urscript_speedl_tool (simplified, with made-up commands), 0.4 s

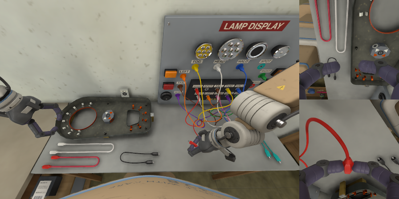R 185 504 159, -21 96 18, -70 -2 -72, 9, tips 0 -14 129, 0 11 130. L -348 400 203, 29 96 4, -13 0 99, 26, tips 0 22 130, 0 -21 131. Base. Head 0 50. Camera 1470, 0 77 64, 100 0 0

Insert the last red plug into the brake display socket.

right: speedl(in_tool([0.004, -0.020, -0.008, 0.06, -0.01, 0.06]), a=5)
right: rq_move(255)
right: set_thumb([0.000, -0.009, 0.008])
right: set_index([0.000, 0.015, 0.012])
left: speedl(in_tool([0.001, 0.000, 0.000, 0.00, 0.00, 0.00]), a=5)
left: rq_move(202)
left: set_thumb([0.000, 0.000, 0.000])
left: set_index([0.000, 0.000, 0.000])
set_base([0.000, 0.000, 0.000])
set_head([0.00, 0.00])
